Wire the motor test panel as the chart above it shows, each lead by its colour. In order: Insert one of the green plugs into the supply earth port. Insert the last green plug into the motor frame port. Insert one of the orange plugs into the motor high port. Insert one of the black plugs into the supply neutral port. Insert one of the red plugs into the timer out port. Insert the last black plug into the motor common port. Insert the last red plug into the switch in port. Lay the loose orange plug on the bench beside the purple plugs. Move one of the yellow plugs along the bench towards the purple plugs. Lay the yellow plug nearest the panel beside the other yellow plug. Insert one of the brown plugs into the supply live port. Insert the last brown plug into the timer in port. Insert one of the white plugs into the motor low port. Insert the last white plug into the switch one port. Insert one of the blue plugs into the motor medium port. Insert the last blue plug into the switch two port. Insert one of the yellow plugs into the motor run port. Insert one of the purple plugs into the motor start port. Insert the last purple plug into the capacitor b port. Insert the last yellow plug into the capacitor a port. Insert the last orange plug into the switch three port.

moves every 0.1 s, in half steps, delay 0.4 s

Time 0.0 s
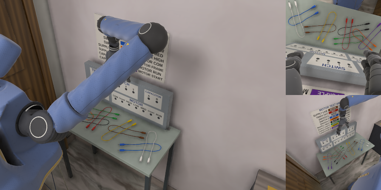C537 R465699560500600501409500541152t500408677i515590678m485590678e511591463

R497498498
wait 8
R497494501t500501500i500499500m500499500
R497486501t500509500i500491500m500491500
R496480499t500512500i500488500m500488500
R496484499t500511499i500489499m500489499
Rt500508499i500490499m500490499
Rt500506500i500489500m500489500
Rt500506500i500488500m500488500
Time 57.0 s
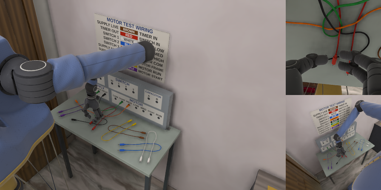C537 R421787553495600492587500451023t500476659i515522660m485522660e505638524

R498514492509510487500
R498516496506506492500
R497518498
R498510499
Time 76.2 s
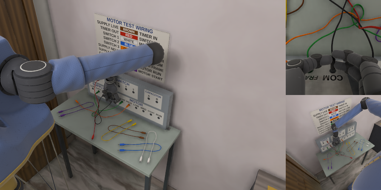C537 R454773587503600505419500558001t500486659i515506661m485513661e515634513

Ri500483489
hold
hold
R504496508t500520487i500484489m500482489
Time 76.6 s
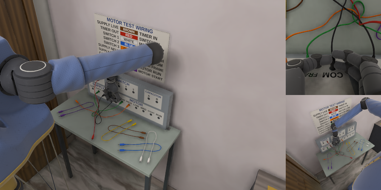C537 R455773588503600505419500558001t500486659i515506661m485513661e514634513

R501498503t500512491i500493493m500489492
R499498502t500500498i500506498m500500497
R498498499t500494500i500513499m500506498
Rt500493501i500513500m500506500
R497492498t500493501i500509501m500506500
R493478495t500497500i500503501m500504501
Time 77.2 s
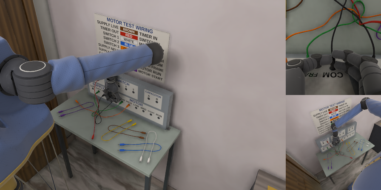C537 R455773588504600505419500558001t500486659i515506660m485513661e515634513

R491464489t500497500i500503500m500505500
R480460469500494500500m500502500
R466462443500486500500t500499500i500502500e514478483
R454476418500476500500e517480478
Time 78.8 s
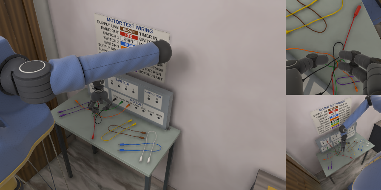C537 R437766550497600507409500459023t500477658i515521660m485522660e523626502

R489504470501428503500e504492498
R490506469499428502500e508508488
R490504472500426500500e511528481
R491504470502426501500
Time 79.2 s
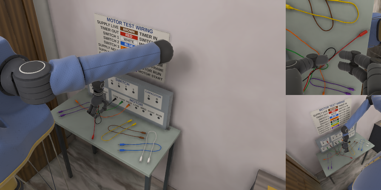C537 R435767543494600505446500416023t500477658i515521660m485522660e524625501

R488508468500428500500
R489504470500426500500
R488504472500426500500e503512499
R487504469499426502500e503528492
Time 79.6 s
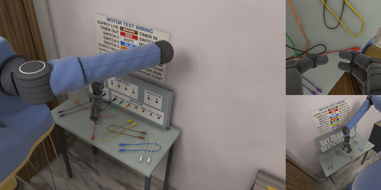C537 R434769537492600500499500400023t500477658i515521660m485522660e525627499

R490504469499428502500e497518501
R490504469500428500500e493500514
R487506469500426500500e487496523
R486510471500428500500e489520512
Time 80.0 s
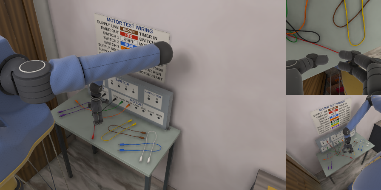C537 R432771530493600495553500416023t500477658i515521660m485522660e524630501

R489520473500434500500e497542498
R493542478500450500500e494552498
R493558485500466500500e488548507
R494556491500484500500e489540505
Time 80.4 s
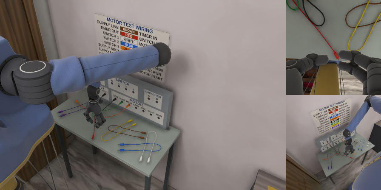C537 R430772523496600492591500458023t500477658i515521660m485522660e521632505

R497542498500496500500
R498522499
hold
hold
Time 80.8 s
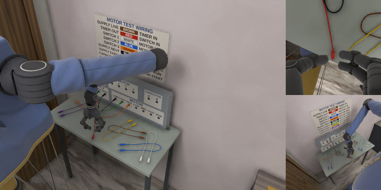C537 R429783519499599490600500491023t500477658i515521660m485522660e519642507

hold
R495510497500496500500
R495524494501492498500
R493528495e502532489
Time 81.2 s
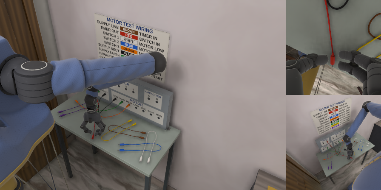C537 R429787519499599490600500491023t500477658i515521660m485522660e518644506

R496522499e505534482
R498512499
hold
hold
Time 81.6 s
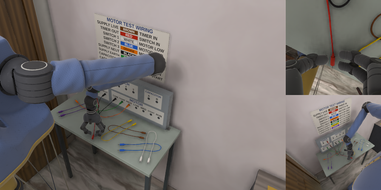C537 R428791518500600490600500495023t500477658i515521660m485522660e517648506

Rt500505500i500497501m500496500
Rm500495500
Rt500505500i500497501m500495500
Rt500503500i500497501m500495500
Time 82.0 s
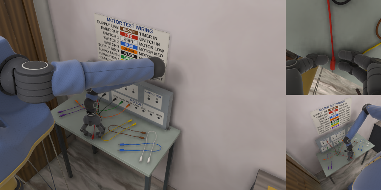C537 R429793518500600491600499495022t500477658i515521659m485522660e517651506

Rt500503500i500497501m500495500
Rt500503500i500497501m500495500
Rt500503500i500497501m500495500
Rt500498500i500497501m500501500
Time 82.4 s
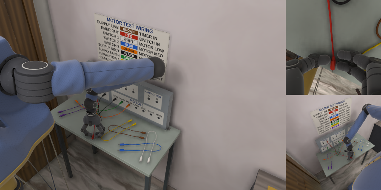C537 R429793518500600491600499495013t500482658i515518659m485517660e518651505

Ri500496501
Ri500496501
Ri500496501
Ri500496501
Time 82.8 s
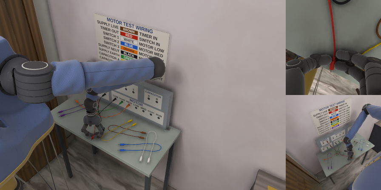C537 R428793518500600491600499495007t500485659i515514659m485513661e518651505

Ri500496501
Ri500496501
Ri500496501
Ri500496501
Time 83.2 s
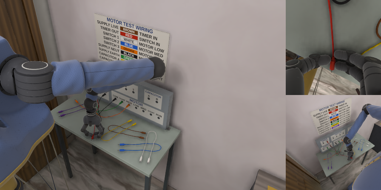C537 R429793518500600491600499495008t500482658i515509659m485515660e518651505

Rt500506498i500498499m500495498
Rt500512494i500494496m500491495
R497498498t500516491i500491494m500487493
R497490498
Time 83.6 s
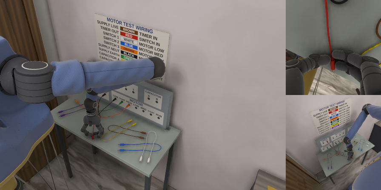C537 R429793518500600491600499495006t500482659i515505659m485515660e518650505

R497480501t500511494i500493496m500490495
R497468501t500509495i500494497m500490496
R498462499
R498462499t500510495i500493497
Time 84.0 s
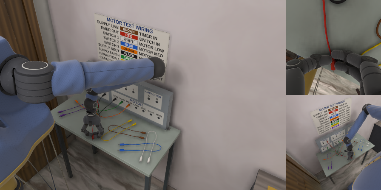C537 R428793518500600490600499495000t500486658i515504658m485514660e518650505

R498468499
R498482499
hold
hold
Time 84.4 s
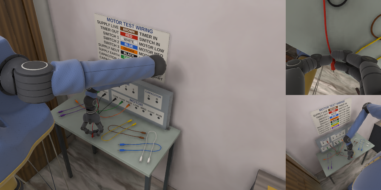C537 R428787518500600491600500495000t500486658i515504659m485514660e519646505

R499482504500508500500t500512493i500491495m500488494
R500462510500518500500t500514492i500490494m500486493
R501438516500532500500e518456484
R504418522500544500500i500490494e522442479
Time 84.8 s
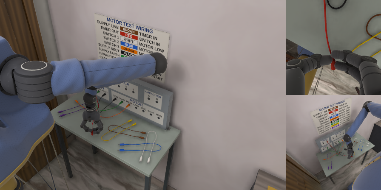C537 R428784518500600490600500495000t500486658i515504659m485514661e519644505

R505406528500554500500t500515490i500489493m500485492e524440473
R506406531498564499500t500517489i500487492m500483491e525440471
R505418532498570499500t500519488i500486491m500482490
R505438532498570499500t500520486i500485490m500481489
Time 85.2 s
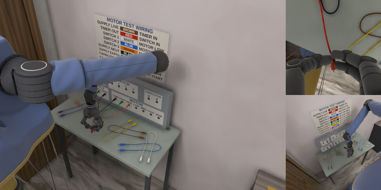C537 R429773521498600491597500476000t500486659i515503659m485514661e522635502

R501458530500570500500
R500472529500572500500
R501480527498572499500e511494483
R501482527498570499500e509494487
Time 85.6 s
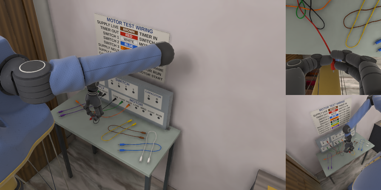C537 R431755529494600493574500432000t500487659i515503659m485514661e527625497

R500482529500572500500e509500484
R501484527501572498500e509500487
R501484527501572498500e506500492
R501482527500570500500e502500494
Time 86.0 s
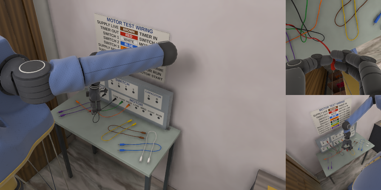C537 R431749535491600497528500404000t500487659i515502659m485513661e528623495

R501482527500570500500e502496497
R501482527499572497500
R499482526499572497500
R498482528500570500500
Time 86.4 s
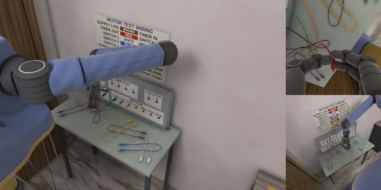C537 R432746542491600503472500404000t500487659i515502659m485513661e529623494

R501484527500570500500
R501484527500572500500e493494514
R500482529499572497500
R500482529499570497500
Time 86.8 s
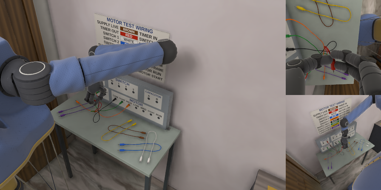C537 R433742548494600506426500433000t500487659i515502659m485513661e527622497

R498484528500572500500e481456528
R501482527500572500500e483456525
R504480537500570500500e480462525
R512486547498570499500e478458529
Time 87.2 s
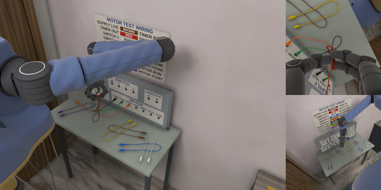C537 R433739555499600508402500481000t500487659i515502659m485513661e524620502

R524486572500562500500e476470527
R535496584500548500500e484498520
R536506578500532500500e490512515
R531516560501516498500e491516513
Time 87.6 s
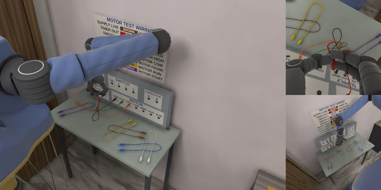C537 R435736563503600508407500535000t500487659i515502659m485513661e518609509

R523520540
R514516526
R505506513t500519488i500487492m500482490
Rt500516490i500489494m500485492
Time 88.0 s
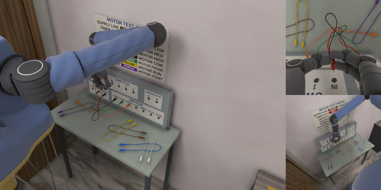C537 R442736580505600506423500564000t500487659i515502659m485513661e515610513

Rt500515491i500490494
R497498498
R497498498500502500500
hold
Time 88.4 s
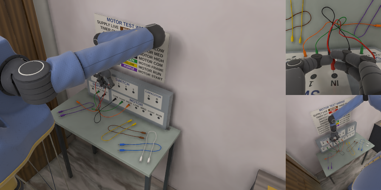C537 R446740585506600506423500564000t500487659i515502659m485513661e514612514

R497498501
R498496503
R499494509500498500500
R502494511
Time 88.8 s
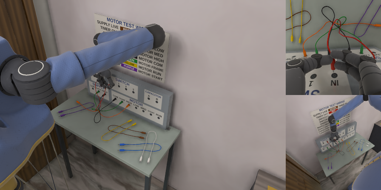C537 R446740585506600506424500565000t500487659i515502659m485513661e514612514

R503498509
R504502508
R504506508
R503504509
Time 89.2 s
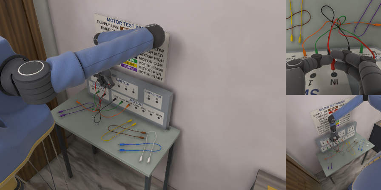C537 R446739587505600506423500564000t500487659i515502659m485513661e514612515

R503498509
R507496512t500516490i500489493
R507496515t500518488i500487492m500483490
R507496515t500520486i500486491m500481489
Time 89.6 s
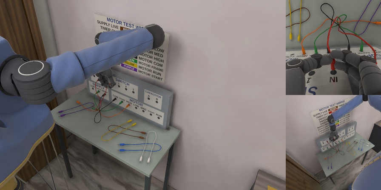C537 R447741589505600506423500564000t500487659i515502659m485513661e514613515

R509496516503500499500
R509496516i500485490
hold
hold
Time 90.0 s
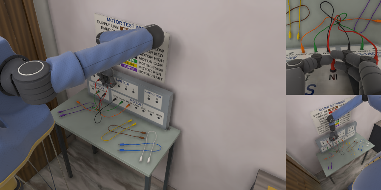C537 R449740591505600506423500564000t500487659i515502659m485513661e513613515

hold
hold
hold
R503496507i500487491
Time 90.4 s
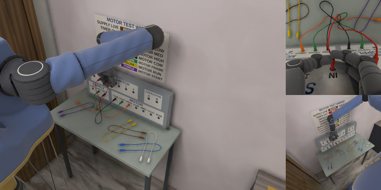C537 R449741591505600507423500564000t500486659i515502659m485513661e514613515

R501498503t500512491i500495495m500489493e500498500
R497498501t500500497i500509499m500499497e500494500
Rt500493499i500514500m500506499
R496496499t500493500i500516501m500506499
R497492498t500494501m500506500
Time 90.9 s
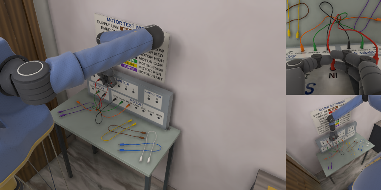C537 R449741591506600507423500564000t500486659i515502659m485513661e514613515

R496478495t500498500i500505501m500505500
R491464489t500498500i500503500m500506500
R475460473498492499500t500498500i500502500
R457462453498482499500m500501500
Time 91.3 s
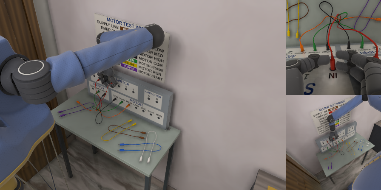C537 R449741592506600507423500564015t500480658i515517659m485517660e514612515

R438476431500472500500e507488490
R424490416500462500500m500498500e503490495
R413498414497456501500e494496508
R407502424497450501500e483504522
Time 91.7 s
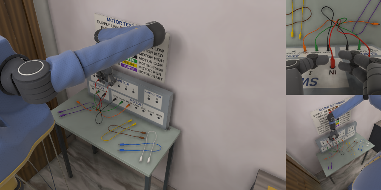C537 R444733586505600507419500559023t500477658i515521660m485523660e514608514

R401512454499440502500e470512537
R396526485500432500500e456520554
R400534519500428500500e445526562
R405540544499428502500e440528563
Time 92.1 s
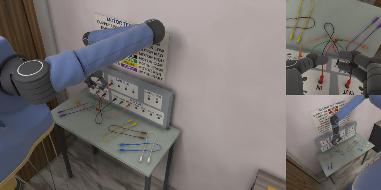C537 R427732568503600509404500529022t500477658i515521660m485522660e512606516

R410540554499428502500
R412540558502428501500
R418544567502430501500
R432542582502438501500e432524550
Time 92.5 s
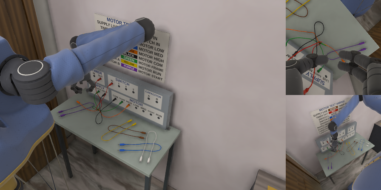C537 R405740570498600508403500475022t500477658i515521660m485521660e498610530

R466540593502460501500e449522535
R497540597503480502500
R512556574503492502500e481540514
R514576543e484554509
